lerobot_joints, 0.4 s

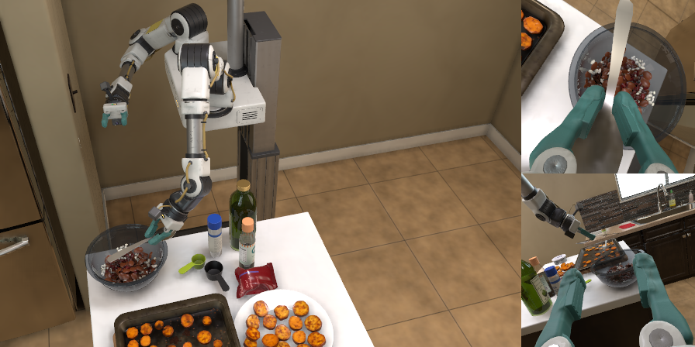R joints 57 122 67 119 5 17 49, 366 128 246, 13 98 17, 99 -13 -3, 44. L joints 67 43 -6 99 -108 -43 -111, 322 602 206, 66 8 -75, 26 -96 13, 7. Torso joints 864. Camera 370 1631 1346, -23 -70 -67, -96 28 3
{"right_j1.pos": 56.6, "right_j2.pos": 122.3, "right_j3.pos": 66.9, "right_j4.pos": 119.3, "right_j5.pos": 4.6, "right_j6.pos": 16.8, "right_j7.pos": 48.7, "right_grip.pos": 61, "left_j1.pos": 67.0, "left_j2.pos": 42.5, "left_j3.pos": -6.0, "left_j4.pos": 99.5, "left_j5.pos": -107.9, "left_j6.pos": -43.0, "left_j7.pos": -110.8, "left_grip.pos": 10, "t1.pos": 863.7}

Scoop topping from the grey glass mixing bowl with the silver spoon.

{"right_j1.pos": 47.7, "right_j2.pos": 125.1, "right_j3.pos": 69.1, "right_j4.pos": 115.5, "right_j5.pos": 15.4, "right_j6.pos": 13.9, "right_j7.pos": 37.6, "right_grip.pos": 51, "left_j1.pos": 62.4, "left_j2.pos": 32.9, "left_j3.pos": -6.7, "left_j4.pos": 109.6, "left_j5.pos": -107.6, "left_j6.pos": -37.9, "left_j7.pos": -101.9, "left_grip.pos": 0, "t1.pos": 865.1}
